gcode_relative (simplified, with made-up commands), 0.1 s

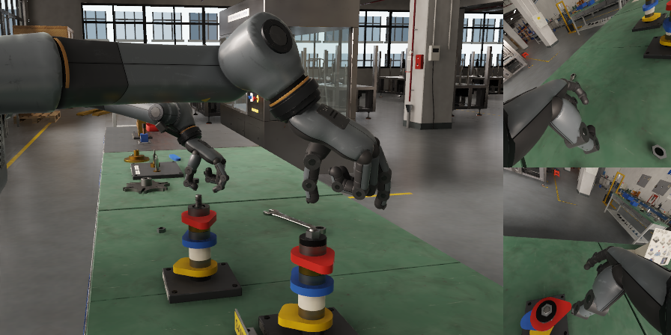R 600 -453 239, 13 23 -97, 77 -64 -5, 48, tips 17 2 123, 27 90 125, 6 43 75, -13 40 67. L 570 232 91, -12 -14 -98, -82 57 2, 27, tips 17 -17 109, 27 -76 111, 6 -44 73, -13 -40 66. Base. Camera 274 -1059 415, 30 93 -20, 95 -31 0

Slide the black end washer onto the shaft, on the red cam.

T1 G91 G1 X0.0 Y0.0 Z0.0 A0.0 B0.0 C0.0 S47.5
T2 G91 G1 X2.8 Y25.4 Z-7.8 A1.0 B-1.2 C2.2 S30.5
